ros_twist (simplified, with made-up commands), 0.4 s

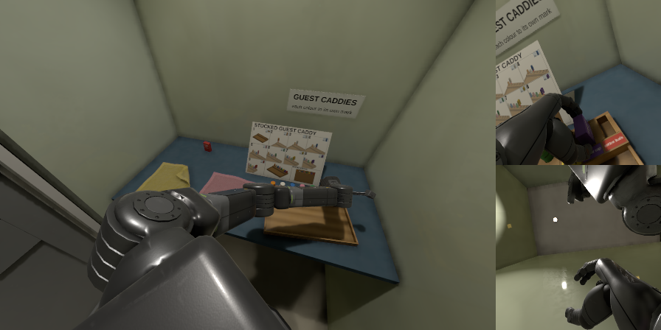R 243 -262 442, 83 -10 55, -52 23 82, 50, tips 15 14 124, 24 79 125, 6 80 125, -10 40 66, -22 39 59. L 669 160 63, 31 1 -95, -73 -63 -25, 56, tips 15 -11 124, 24 -82 126, 7 -82 126, -10 -42 57, -22 -41 51. Base. Head 48 43. Camera 46 61 689, 49 55 -68, 74 -67 0

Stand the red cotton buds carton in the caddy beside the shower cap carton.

right_twist: {linear: {x: 0.000, y: 0.000, z: 0.000}, angular: {x: 0.00, y: 0.00, z: 0.00}}
right_gripper: {position: 0.050}
right_thumb: {thumb_x: 0.000, thumb_y: 0.000, thumb_z: 0.000}
right_index: {index_x: 0.000, index_y: 0.000, index_z: 0.000}
right_middle: {middle_x: 0.000, middle_y: 0.000, middle_z: 0.000}
right_ring: {ring_x: 0.000, ring_y: 0.000, ring_z: 0.000}
right_little: {little_x: 0.000, little_y: 0.000, little_z: 0.000}
left_twist: {linear: {x: -0.011, y: 0.019, z: 0.116}, angular: {x: -0.03, y: 0.00, z: 0.04}}
left_gripper: {position: 0.065}
left_thumb: {thumb_x: 0.000, thumb_y: 0.000, thumb_z: 0.000}
left_index: {index_x: 0.000, index_y: 0.000, index_z: 0.000}
left_middle: {middle_x: 0.000, middle_y: 0.000, middle_z: 0.000}
left_ring: {ring_x: 0.000, ring_y: 0.002, ring_z: 0.019}
left_little: {little_x: 0.002, little_y: 0.003, little_z: 0.017}
cmd_vel: {linear: {x: 0.000, y: 0.000}, angular: {z: 0.000}}
head: {pan: 0.00, tilt: 0.00}
